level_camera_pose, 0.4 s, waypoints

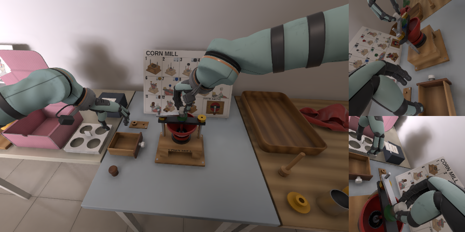R 25 295 352, -1 100 1, -56 -1 83, 12, tips 12 25 104, 20 50 105, 5 49 105. L -196 361 344, -1 100 1, -87 0 -49, 46, tips 12 -10 105, 20 -68 105, 6 -69 105. Base. Camera 503, 0 68 73, 100 0 0
R506574338499600501444499583012t500500500i500500500m500500500 L451590336499600501413500451046t500500500i500500500m500500500 B500500500

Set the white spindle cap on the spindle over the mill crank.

R506573338499600501444499583016t500498500i499503500m500503500
